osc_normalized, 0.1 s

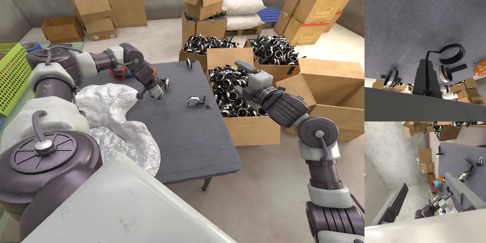R 627 156 287, 58 79 -20, -1 -24 -97, 92. L 544 490 63, 38 1 -92, 40 90 17, 3. Camera 116 46 641, 49 35 -80, 58 -81 0

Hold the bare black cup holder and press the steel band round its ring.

[0.000, 0.000, 0.000, 0.000, 0.000, 0.000, -0.77, -0.004, 0.001, -0.028, 0.000, 0.000, 0.000, 1.00]
